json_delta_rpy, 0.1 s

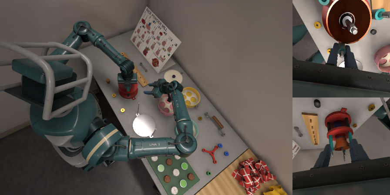R 449 -105 187, -19 68 -71, -96 -27 0, 52. L 380 5 156, 0 0 -100, 71 -70 0, 16. Base. Camera 54 -354 1020, 37 23 -90, 68 -73 9

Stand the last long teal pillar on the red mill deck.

{"left": {"position": {"x": -0.8, "y": -0.3, "z": -2.5}, "grip": 0.00}}
